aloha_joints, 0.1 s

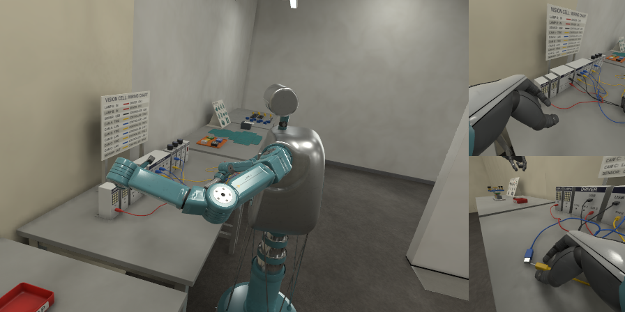R joints 26 41 -52 117 59 -44 31, 345 -21 14, -35 57 -74, 85 53 0, 12, tips 15 28 124, 15 65 125, 7 43 74. L joints 61 64 -33 67 116 -83 -10, 515 401 232, -23 -63 -74, -94 34 0, 12, tips 15 -28 125, 15 -66 125, 6 -43 74. Torso joints 298. Base. Camera 52 1210 694, 16 -94 -31, -97 -22 14
[1.067, 1.116, -0.571, 1.161, 2.017, -1.455, -0.173, 0.12, 0.015, -0.028, 0.125, 0.015, -0.066, 0.125, 0.006, -0.043, 0.074, 0.457, 0.708, -0.910, 2.050, 1.032, -0.760, 0.543, 0.12, 0.015, 0.028, 0.124, 0.015, 0.065, 0.125, 0.007, 0.043, 0.074, 0.298, 0.000, 0.000, 0.000]

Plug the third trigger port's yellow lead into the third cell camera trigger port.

[1.067, 1.116, -0.571, 1.161, 2.017, -1.455, -0.173, 0.13, 0.015, -0.028, 0.125, 0.015, -0.066, 0.125, 0.006, -0.043, 0.074, 0.456, 0.710, -0.910, 2.051, 1.030, -0.760, 0.543, 0.09, 0.015, 0.031, 0.124, 0.015, 0.063, 0.125, 0.007, 0.043, 0.074, 0.298, 0.000, 0.000, 0.000]
